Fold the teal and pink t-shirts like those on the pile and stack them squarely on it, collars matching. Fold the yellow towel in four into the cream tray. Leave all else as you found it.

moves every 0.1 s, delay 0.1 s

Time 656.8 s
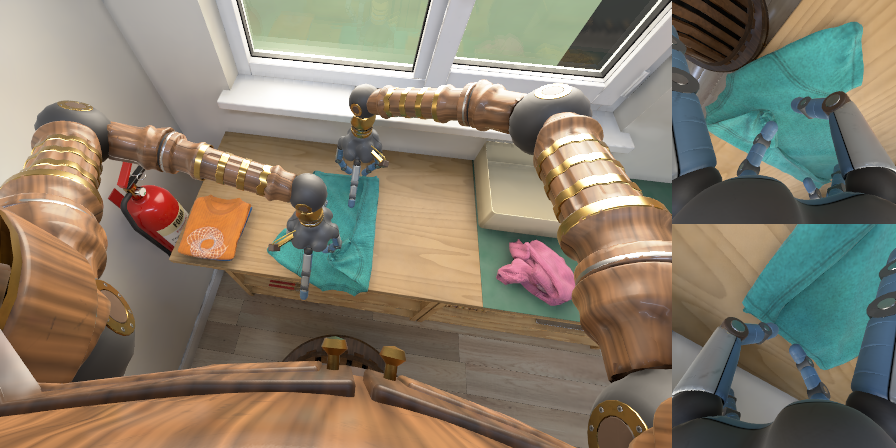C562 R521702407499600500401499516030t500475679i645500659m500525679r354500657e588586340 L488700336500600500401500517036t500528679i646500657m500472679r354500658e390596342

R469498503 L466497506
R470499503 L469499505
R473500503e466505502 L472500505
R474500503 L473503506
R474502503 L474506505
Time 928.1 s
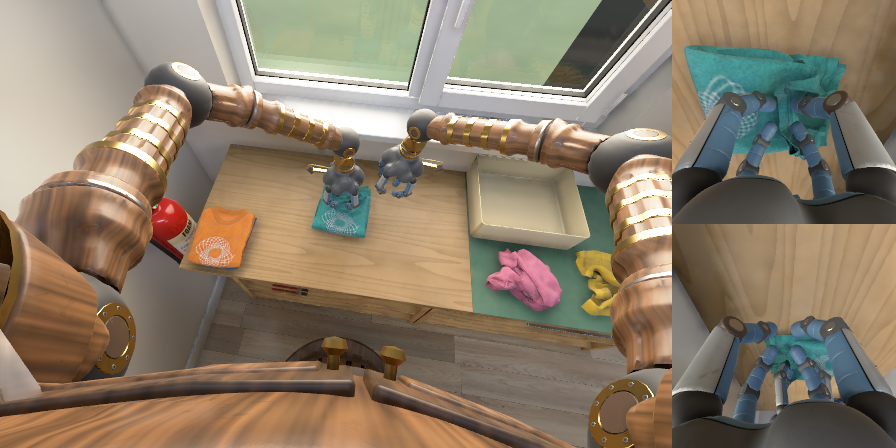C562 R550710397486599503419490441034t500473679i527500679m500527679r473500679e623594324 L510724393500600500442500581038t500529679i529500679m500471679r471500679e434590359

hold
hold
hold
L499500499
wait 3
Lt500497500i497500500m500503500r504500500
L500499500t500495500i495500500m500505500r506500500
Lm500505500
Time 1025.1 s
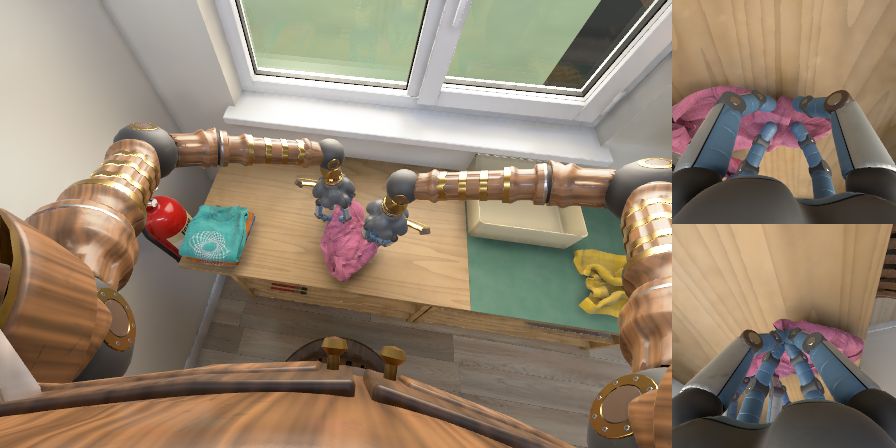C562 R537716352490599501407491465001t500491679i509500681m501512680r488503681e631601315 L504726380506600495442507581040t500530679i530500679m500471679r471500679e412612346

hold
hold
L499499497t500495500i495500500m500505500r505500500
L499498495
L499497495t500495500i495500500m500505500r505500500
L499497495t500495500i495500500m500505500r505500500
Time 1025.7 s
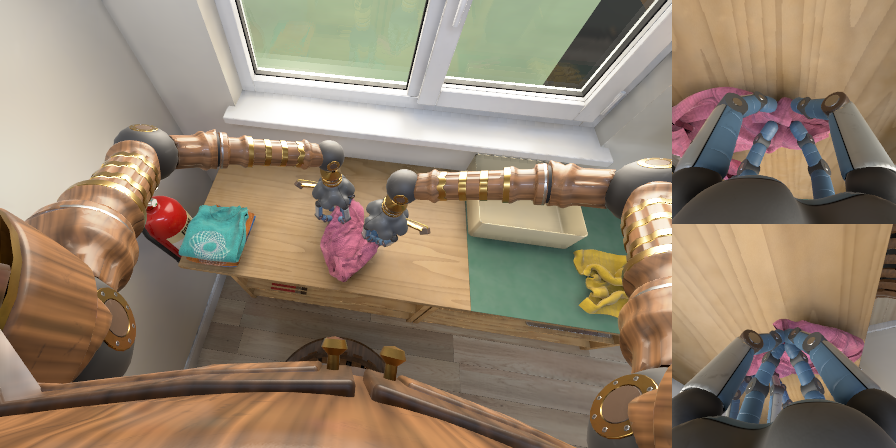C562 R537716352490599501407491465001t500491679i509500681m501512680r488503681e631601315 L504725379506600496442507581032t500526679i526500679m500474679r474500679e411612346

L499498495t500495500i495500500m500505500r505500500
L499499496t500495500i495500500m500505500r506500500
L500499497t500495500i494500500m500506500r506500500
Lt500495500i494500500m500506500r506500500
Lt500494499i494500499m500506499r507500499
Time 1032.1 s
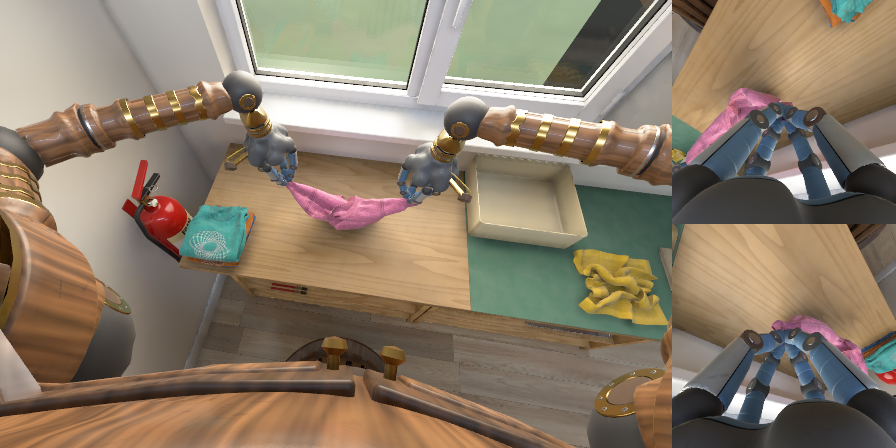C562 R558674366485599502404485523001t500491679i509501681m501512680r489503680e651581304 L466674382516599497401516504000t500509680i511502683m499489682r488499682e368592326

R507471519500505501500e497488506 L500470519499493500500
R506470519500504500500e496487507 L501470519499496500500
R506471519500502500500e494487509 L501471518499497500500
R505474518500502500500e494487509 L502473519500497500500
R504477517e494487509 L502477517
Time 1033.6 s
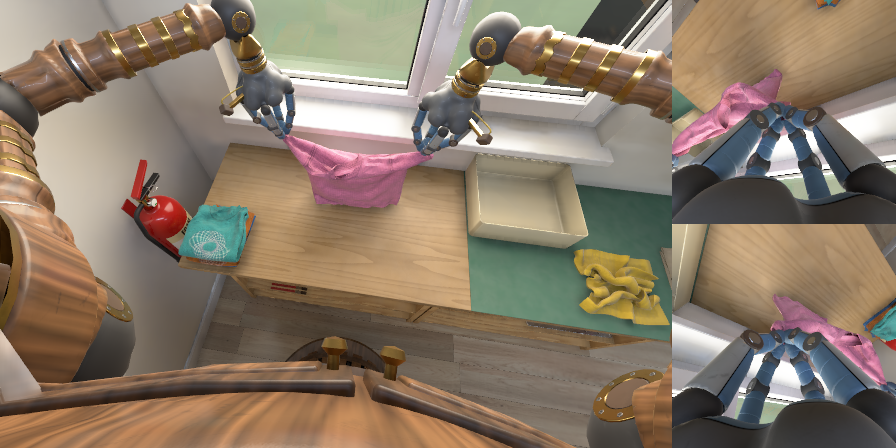C562 R564648384484599503407484533001t500491679i509501681m501512680r489503680e649567309 L467648400516599497402515490000t500509680i511502683m499489682r488499682e374578336

hold
hold
L500498499
R500494499e497497503 L500494499e503494503
R500487499e498490503 L500487499e503488502
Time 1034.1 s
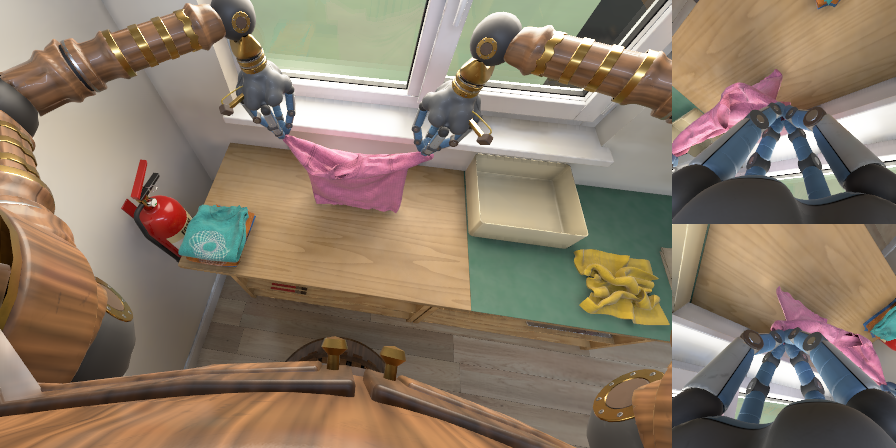C562 R564648384484599503407484533001t500491679i509501681m501512680r489503680e649566309 L467648400516599497402515490000t500509680i511502683m499489682r488499682e374577336

R500479498e498483502 L500479498e504482503
R501474498e498480502 L500474498e503479503
R501478498e498482502 L500477498e504482503
R500481498e497483503 L500480498e504482503
R500481499e497482503 L501480499e504481503
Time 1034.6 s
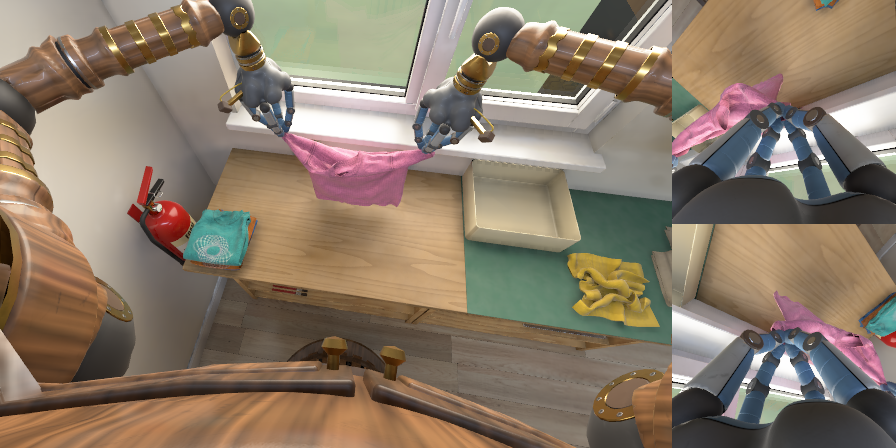C562 R564646384484599503407484533001t500491679i509501681m501512680r489503680e649566309 L467646400516599498402515490000t500509680i511502683m499489682r488499682e374577336

R500479499e497481503 L500479499e504480503
R501478499e498481502 L500479499e504480503
R501481498e498482502 L500481498e504481503
R500488498e497487503 L501487498e504486503
hold
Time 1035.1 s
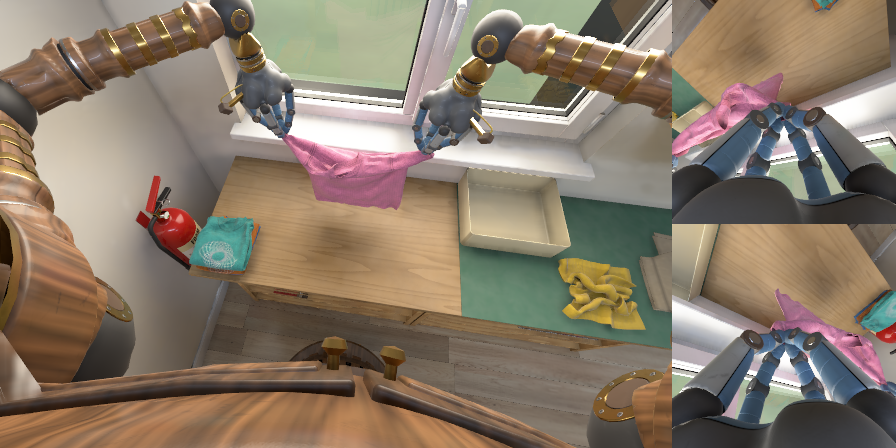C562 R564648384484599503407484533001t500491679i509501681m501512680r489503680e649567308 L467648400516599497402515490000t500509680i511502683m499489682r488499682e374578336

L500499499
hold
hold
hold
hold
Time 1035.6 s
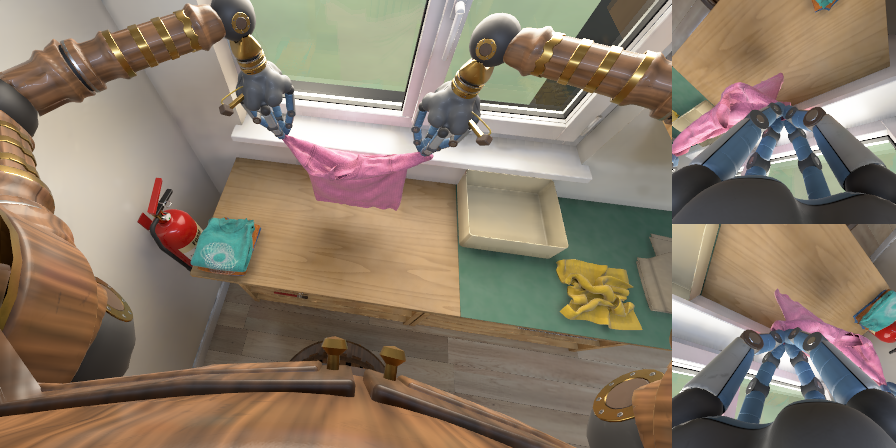C562 R564649384484599503407484533001t500491679i509501681m501512680r489503680e649567308 L467648400516599497402515490000t500509680i511502683m499489682r488499682e374578335

hold
hold
hold
hold
hold
hold
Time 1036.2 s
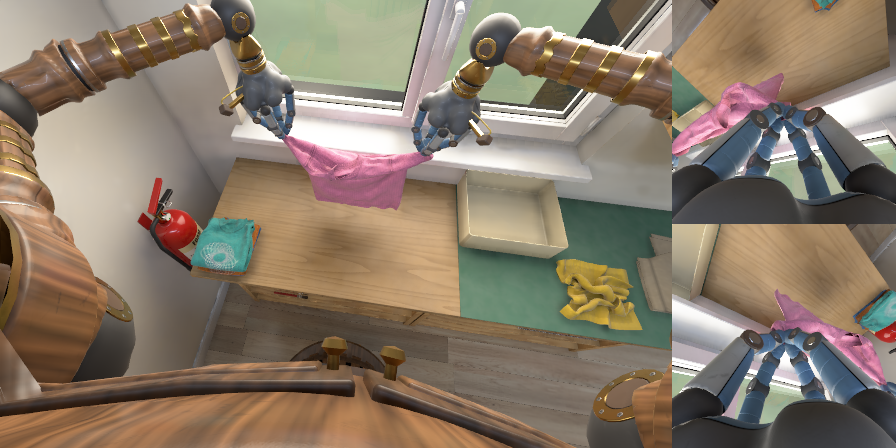C562 R564648384484599503407484533001t500491679i509501681m501512680r489503680e649567309 L467648400516599497402515490000t500509680i511502683m499489682r488499682e374578336

hold
hold
hold
hold
hold
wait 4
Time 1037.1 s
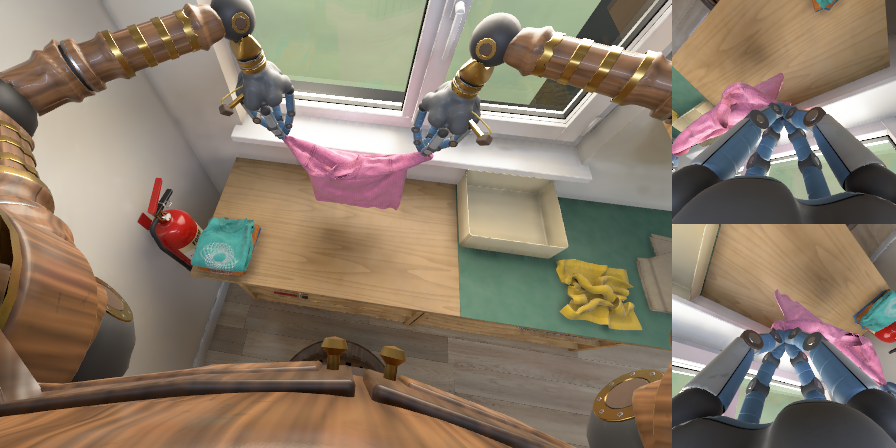C562 R564648384484599503407484533001t500491679i509501681m501512680r489503680e649567309 L467648400516599497402515490000t500509680i511502683m499489682r488499682e374578336

R502499501501500500500 L500499501501500500500
R503499503 L500499504
R503499506502500500500 L499499507502500500500
R504500509504500499500 L499500510504500500500
R505500511504501499500 L499500511504500499500
R505499511504501499500 L499500511504500499500
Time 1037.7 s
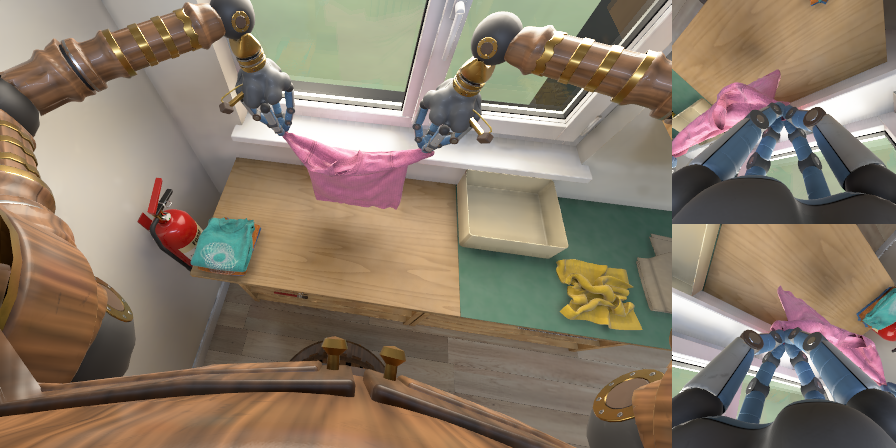C562 R565649388485599507407484532001t500491679i509501681m501512680r489503680e648568309 L466649405516599501402516491000t500509680i511502683m499489682r488499682e375578336

R505499510504500500500 L499499511504499500500
R505500509504500500500 L499499510503499500500
R504500507 L499499508503500500500
R503499505502500499500e496499504 L500500505503500500500
R501499502e497498503
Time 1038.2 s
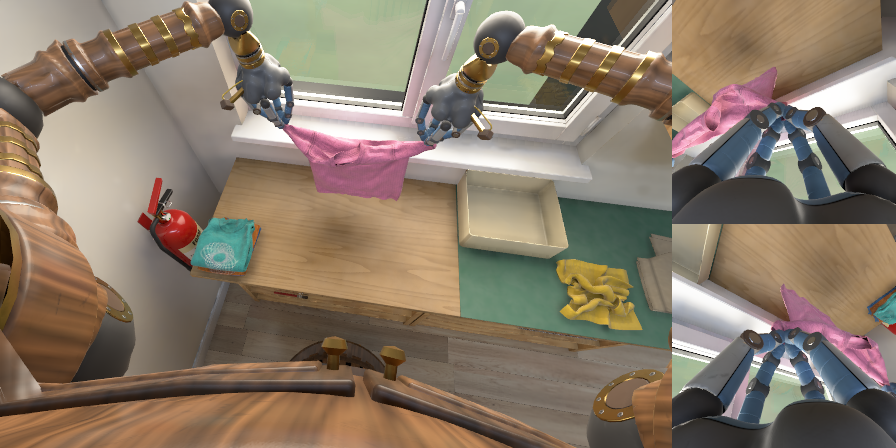C562 R567649394486598512407483532001t500491679i509501681m501512680r489503680e648568309 L466649411517598507402517491000t500509680i511502683m499489682r488499682e375579336

Re497500503 L500499499
hold
hold
hold
hold
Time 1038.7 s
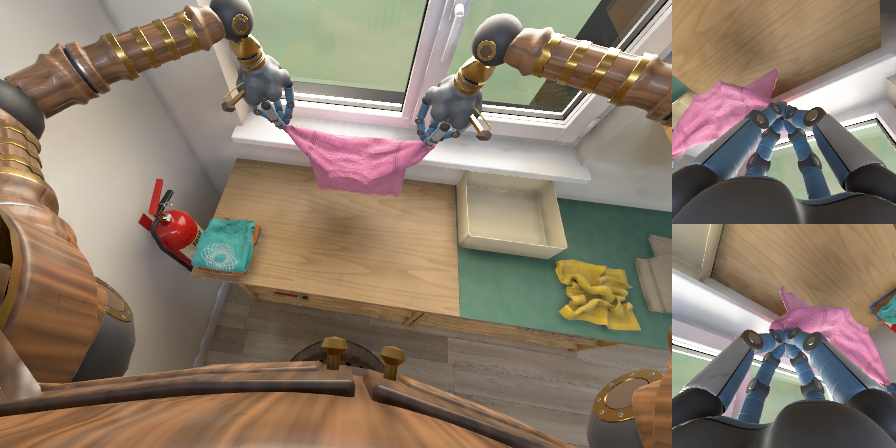C562 R568650395486598513407483532001t500491679i509501681m501512680r489503680e648569309 L466650411517598508402517491000t500509680i511502683m499489682r488499682e375580336

hold
L500498498
hold
hold
hold
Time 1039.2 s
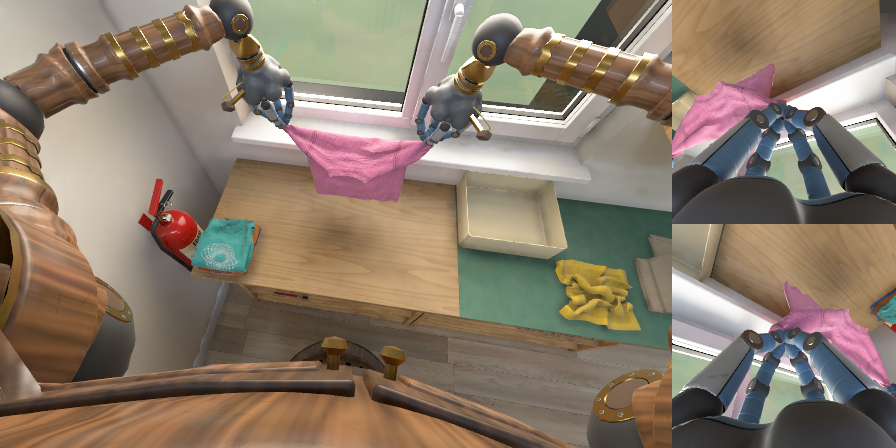C562 R568650395486598513407483532001t500491679i509501681m501512680r489503680e648569309 L466650411517598508402517491000t500509680i511502683m499489682r488499682e375580336

R500499499
hold
hold
hold
hold
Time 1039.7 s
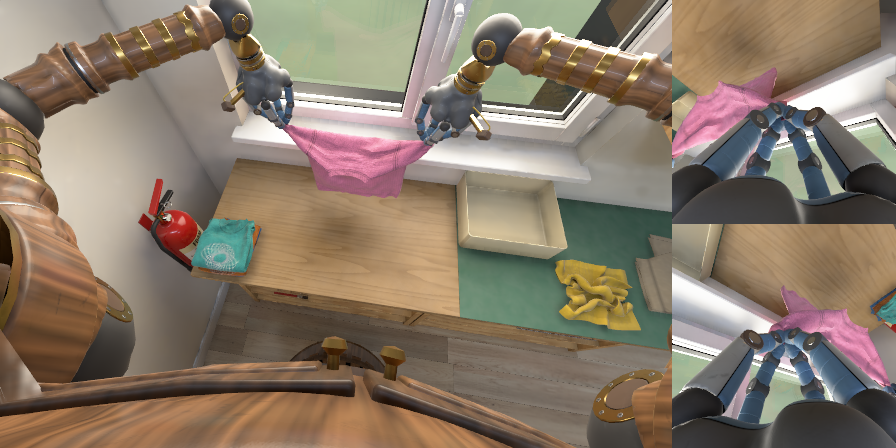C562 R568650395486598513407483532001t500491679i509501681m501512680r489503680e648569309 L466650411517598508402517491000t500509680i511502683m499489682r488499682e375580336

hold
hold
hold
hold
hold
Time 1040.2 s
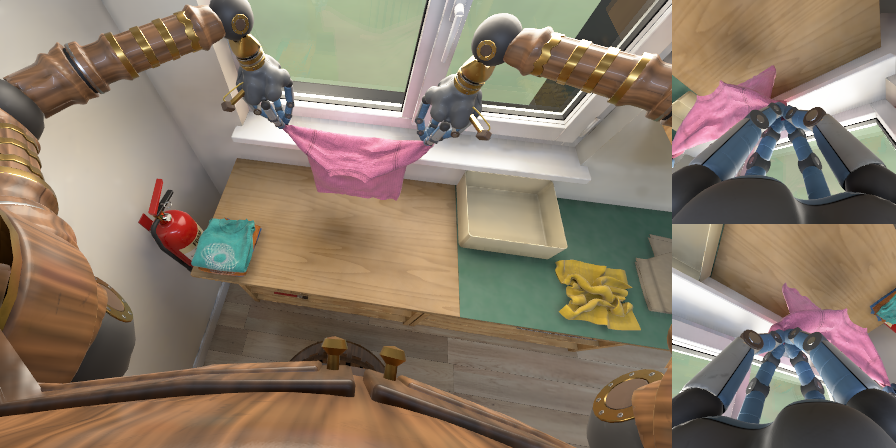C562 R568650395486598513407483532001t500491679i509501681m501512680r489503680e648569309 L466650411517598508402517491000t500509680i511502683m499489682r488499682e375580336

hold
hold
hold
hold
hold
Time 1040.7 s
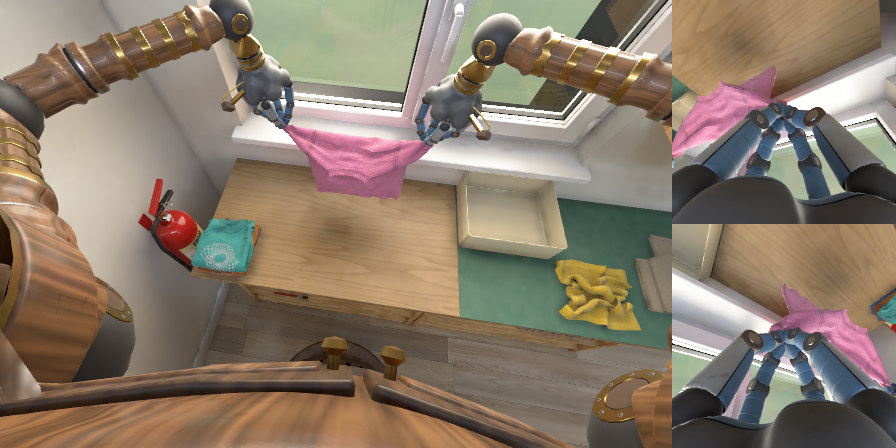C562 R568650395486598513407483532001t500491679i509501681m501512680r489503680e648569309 L466650411517598508402517491000t500509680i511502683m499489682r488499682e375580336

hold
hold
R500500498e498502502 L500500498e503502503
R500505498e498507502 L500505498e503507503
R500513499e498516502 L501513499e504515503
R501520499e497521502 L501520499e504520503
